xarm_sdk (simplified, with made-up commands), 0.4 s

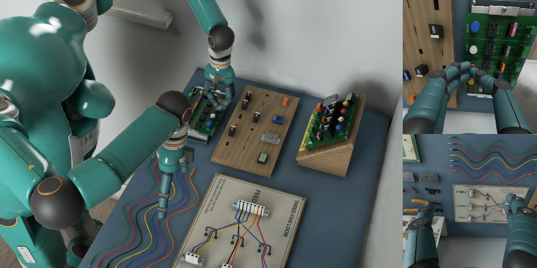R 401 -179 262, 0 0 -100, 0 100 0, 126, tips 0 -75 146, 12 74 147, -12 74 147. L 396 367 67, 3 0 -100, -99 9 -3, 0, tips 0 6 145, 12 -6 147, -12 -6 147. Base. Camera 654 -1151 1357, -14 72 -68, 97 24 5
right.set_servo_cartesian([400.6, -179.5, 261.8, 179.9, 0.0, -180.0])
right.set_gripper_position(850)
right.move_thumb(0.0, -74.9, 145.6)
right.move_index(11.5, 73.6, 146.7)
right.move_middle(-11.5, 73.6, 146.7)
left.set_servo_cartesian([396.3, 367.4, 67.1, -178.1, 0.2, -95.4])
left.set_gripper_position(0)
left.move_thumb(0.0, 6.2, 145.4)
left.move_index(11.5, -6.1, 146.7)
left.move_middle(-11.5, -6.3, 146.6)
base.move(0.0, 0.0, 0.0)

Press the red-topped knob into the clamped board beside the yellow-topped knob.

right.set_servo_cartesian([400.7, -179.4, 261.7, 179.9, -0.1, -180.0])
left.set_servo_cartesian([393.5, 368.7, 53.6, -178.1, 0.1, -95.5])
left.set_gripper_position(2)
left.move_thumb(0.0, -4.6, 140.2)
left.move_index(11.5, 2.3, 142.5)
left.move_middle(-11.5, 2.1, 142.4)
base.move(-0.1, 0.0, 0.0)
